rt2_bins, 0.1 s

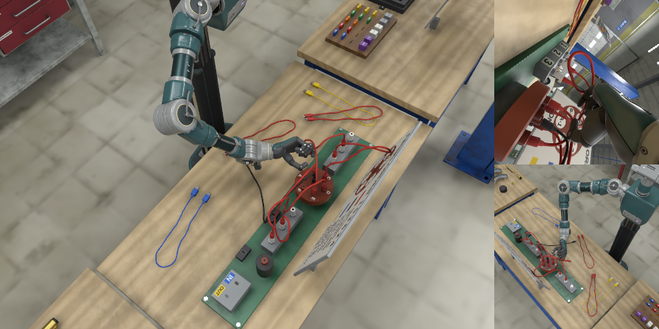R 540 -264 949, 99 -15 -4, 15 99 6, 14, tips 17 27 107, 17 69 108, 7 44 74, -10 40 65, -22 40 59. Base. Camera 782 -1017 2181, -30 44 -85, 87 49 -5

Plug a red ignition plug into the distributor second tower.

0 122 129 134 141 131 128 219 128 128 128 128 126 128 128 128 128 128 128 128 129 127 128 128 128 128
